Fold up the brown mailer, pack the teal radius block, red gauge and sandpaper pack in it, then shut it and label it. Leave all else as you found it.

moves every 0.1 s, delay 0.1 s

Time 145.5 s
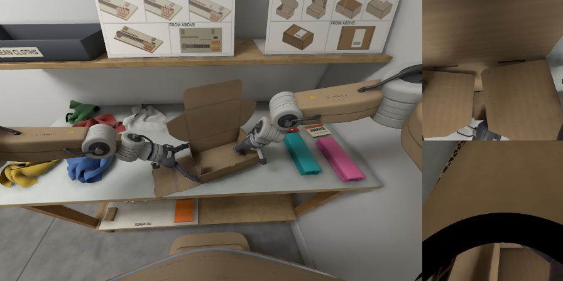C549 R536627345490591539403500474013t500482630i500512628e588535304 L482622326574564519475499597126t500582642i500419643e387550287 E497549

Rt500504498
Li500499500
R499498498t500504498
R498498498501500500500t500508496i500491496 L502499500
R497498498t500513493i500485491 L503499500499498500500
R497498497501500501500t500514492i500484490 Li500499500
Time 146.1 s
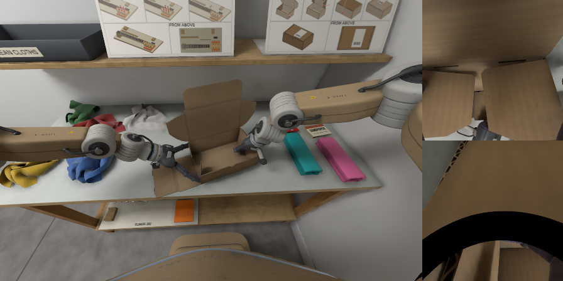C549 R536627345490591540403501474011t500483630i500511628e588536304 L482622326574564519475500597126t500582642i500419643e387550287 E497549

R497498497502500501500t500515492i500487493
R497498498502500501500 Li500502501
R497498498502500501500 Li500503501
Ri500486491
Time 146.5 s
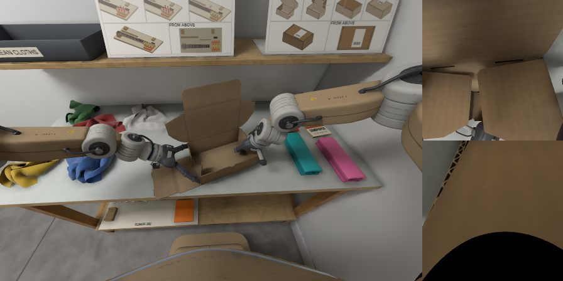C549 R536627345489590542403501474005t500485630i500507628e589536304 L482622326574565519475500597126t500582642i500416641e388550287 E497549

R498499498 Li500504502
Li500505503
Li500506503
hold
Li500507504
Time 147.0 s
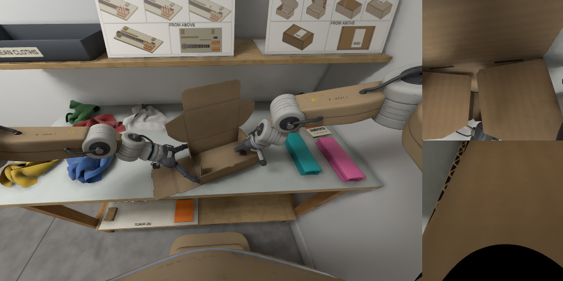C549 R535627345489590543403500474005t500486630i500507628e589536304 L482622326574565519475500597126t500582642i500415640e388550287 E497549

Li500507504
hold
Li500508504
hold
Li500509505
hold
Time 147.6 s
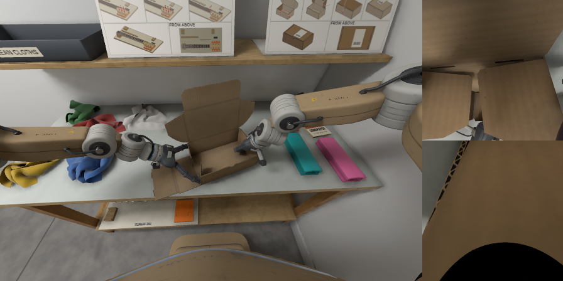C549 R535627345489590543403500474005t500486630i500507628e589536304 L482622326574565519475500597126t500582642i500416641e388550287 E497549

Li500509505
L500498500t500512491i500495496
L497498499t500516487i500487491
L495498497i500484489
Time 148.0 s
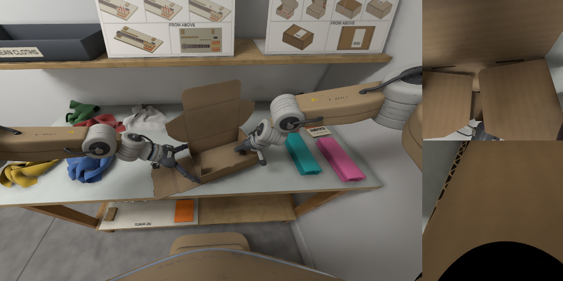C549 R535627345489590543403500474005t500486630i500507628e589536304 L482622326574565519475500597126t500585640i500417641e387550287 E497549

L493499495i500483489
L495499493500499500500i500482487
L499500490499497500500i500480485
L502500489499496500500i500478483
